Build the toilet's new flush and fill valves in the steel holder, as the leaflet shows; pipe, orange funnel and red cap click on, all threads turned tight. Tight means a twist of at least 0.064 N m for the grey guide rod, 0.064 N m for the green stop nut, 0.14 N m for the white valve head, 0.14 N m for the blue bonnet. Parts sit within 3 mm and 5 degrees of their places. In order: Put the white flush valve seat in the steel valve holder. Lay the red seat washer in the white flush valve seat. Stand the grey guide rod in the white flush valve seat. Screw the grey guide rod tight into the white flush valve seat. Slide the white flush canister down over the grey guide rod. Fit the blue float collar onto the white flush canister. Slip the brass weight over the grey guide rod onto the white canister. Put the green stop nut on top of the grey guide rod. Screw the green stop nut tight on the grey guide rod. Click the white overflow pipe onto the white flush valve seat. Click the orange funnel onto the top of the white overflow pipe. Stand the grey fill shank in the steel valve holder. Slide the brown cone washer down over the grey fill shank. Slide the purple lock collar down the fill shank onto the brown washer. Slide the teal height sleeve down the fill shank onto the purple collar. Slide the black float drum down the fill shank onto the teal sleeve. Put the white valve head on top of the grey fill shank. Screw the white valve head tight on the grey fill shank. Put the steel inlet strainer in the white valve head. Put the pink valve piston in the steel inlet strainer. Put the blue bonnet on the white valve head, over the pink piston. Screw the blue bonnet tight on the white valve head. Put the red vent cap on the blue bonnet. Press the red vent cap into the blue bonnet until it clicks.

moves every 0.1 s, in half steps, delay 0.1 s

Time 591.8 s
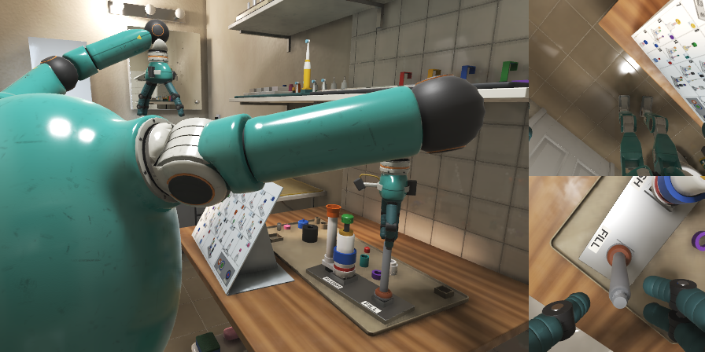C512 R569566430501600500529500596042t500470645i512529647m488529647e553500356 L416504519501600500593499464126t500575645i512426647m488426647e358479487

R521474516497460492500
R530490526497446492500
R533506534498440495500
R535522541499436497500e510530537
R534534547501434498500
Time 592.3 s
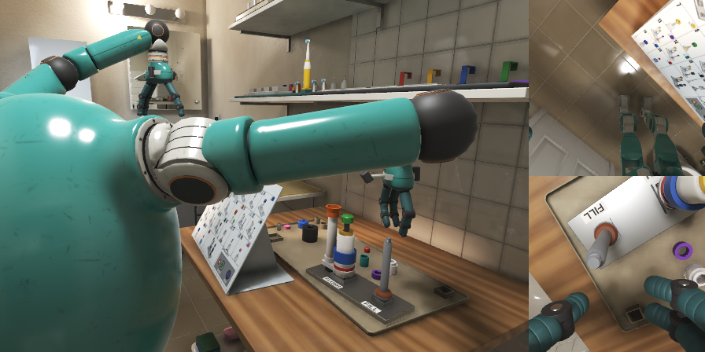C512 R578567439506600501475500597042t500470645i512529647m488529647e556506363 L416504519501600500593499464126t500575645i512426647m488426647e358480487

R529548554500438500500
R524562556499444502500
R514574558497452503500
R506576557497462503500
R496578555498476504500
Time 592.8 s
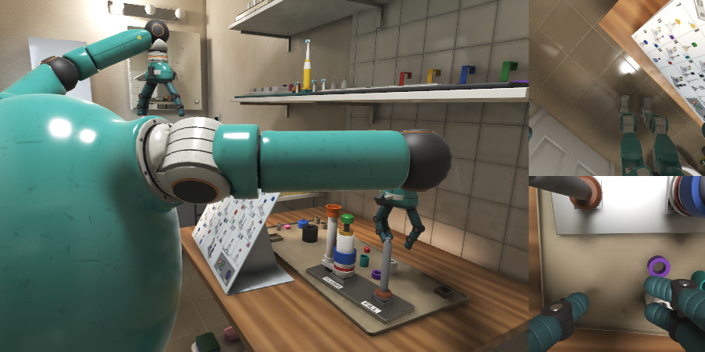C512 R582584453502600502437500578042t500470645i512529647m488529647e557521380 L416504519501600500593499464126t500575645i512426647m488426647e358480487

R489580552499492502500
R485574546497498501500
R484564537497500501500
R490540524
R496516509
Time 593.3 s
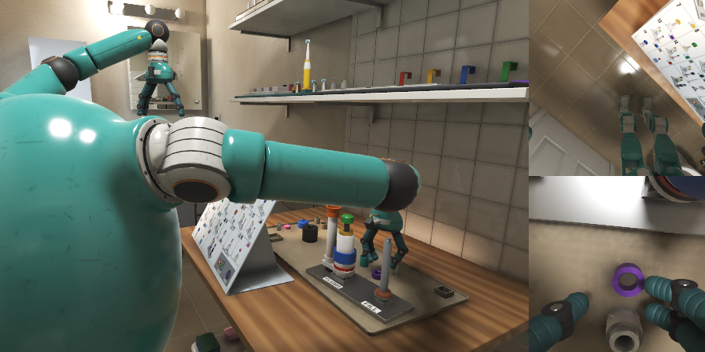C512 R578602464500600500434500575042t500470645i512529647m488529647e553533393 L416504520501600500593499464126t500575645i512426647m488426647e358480487

hold
hold
R497508501
R495516502499500502500
R497526503
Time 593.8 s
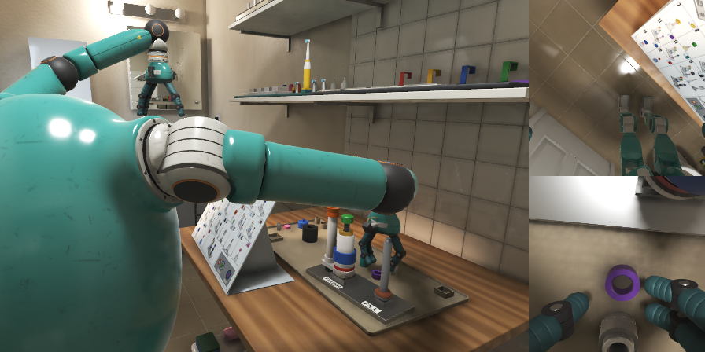C512 R578603464500600500434500575042t500470645i512529647m488529647e553534394 L416504519501600500593499464126t500575645i512426647m488426647e358480487

R499530502
R498526499
R498520499
hold
hold
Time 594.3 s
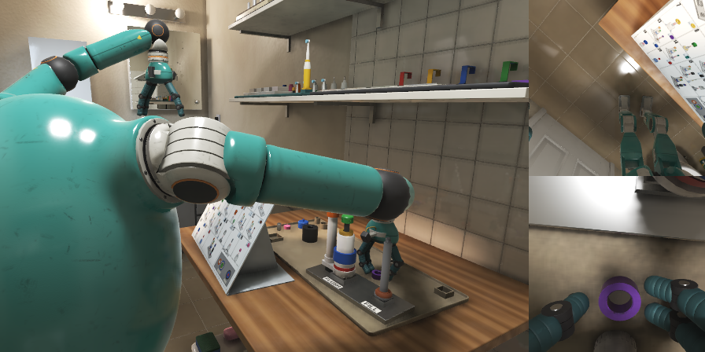C512 R577609464500600500434500575042t500470645i512529647m488529647e552537395 L416504519501600500593499464126t500575645i512426647m488426647e358480487

R500500500
hold
Rt500504500i500496500m500496500
Rt500505500i500495500m500495500
Rt500505500i500495500m500495500
Rt500505500i500495500m500495500
Rt500505500i500495500m500495500
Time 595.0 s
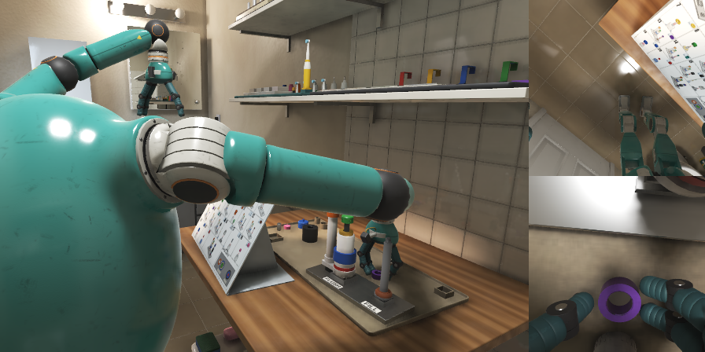C512 R577609464500600500434500575032t500475645i512524647m488524646e552537395 L416504519501600500593499464126t500575645i512426647m488426647e358480487

Rt500505500i500495500m500495500
Rt500501500i500495500m500495500
Rt500502499i500499499m500499499
Rt500505498i500498499m500498499
R502496501
R502488501i500497499m500497499
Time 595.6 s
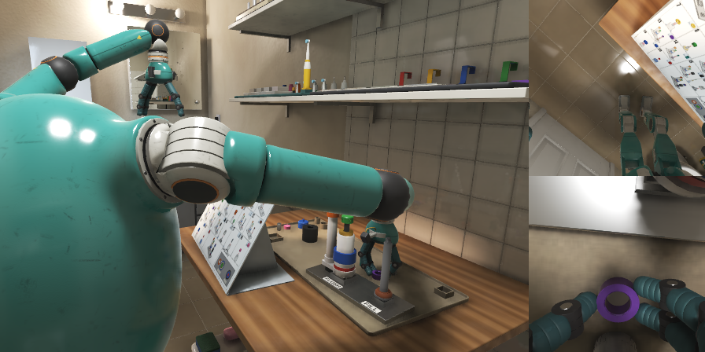C512 R577609464500600500434500575026t500478645i512521647m488521646e552537395 L416504519501600500593499464126t500575645i512426647m488426647e358480487

R503470499t500505499i500496499
R505450498e508468492
R508430492
R509416484
R502410475
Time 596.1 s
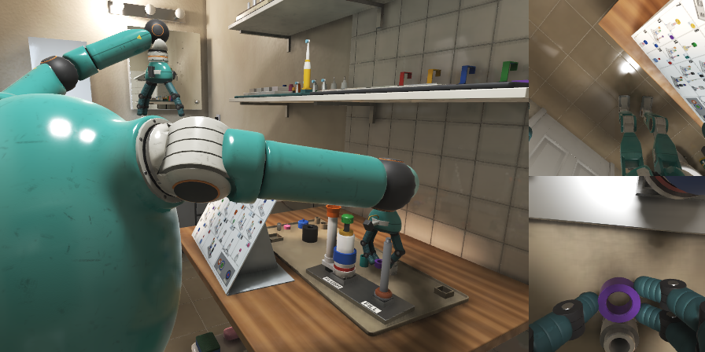C512 R579594463500600500434500575025t500479645i512521647m488521646e554528392 L416504519501600500593499464126t500575645i512426647m488426647e358480487

R495408465
R487414455
R478422445
R470434435
R463446429
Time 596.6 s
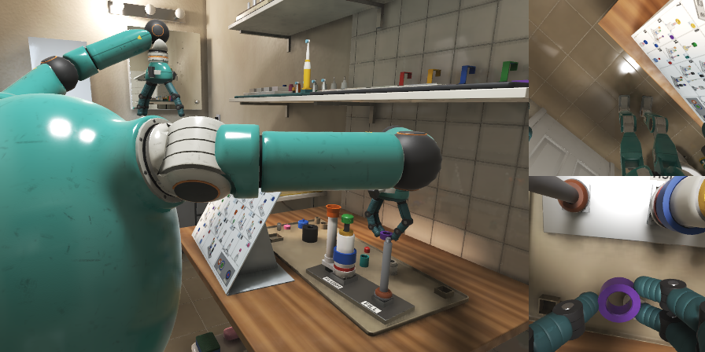C512 R575571449500600500434500575025t500479645i512521647m488521646e557515376 L416504519501600500593499464126t500575645i512426647m488426647e358480487

R466454433
R474462445
R485478469
hold
hold
